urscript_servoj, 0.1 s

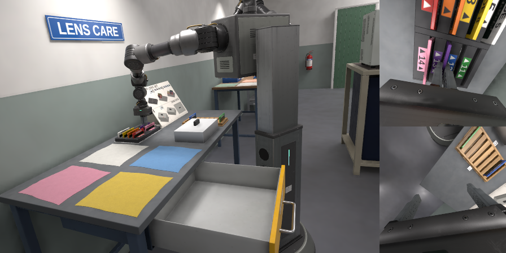R joints 133 10 -147 119 -32 19 -172, 463 -172 1125, 0 0 -100, 1 100 0, 110. L joints 85 42 -122 74 -55 5 70, 552 429 888, 0 0 -100, 82 57 0, 5. Torso joints 861. Base. Camera -895 945 1288, 83 -48 -28, -52 -85 -10
servoj([2.3250, 0.1668, -2.5608, 2.0848, -0.5547, 0.3255, -3.0064]) # right
rq_move(0) # right
servoj([1.4792, 0.7334, -2.1236, 1.2842, -0.9611, 0.0954, 1.2131]) # left
rq_move(243) # left
set_torso([0.861])
set_base([0.000, 0.000, 0.0000])

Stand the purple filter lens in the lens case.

servoj([1.4790, 0.7328, -2.1236, 1.2827, -0.9612, 0.0964, 1.2125]) # left
rq_move(204) # left
set_base([0.000, 0.000, 0.0002])
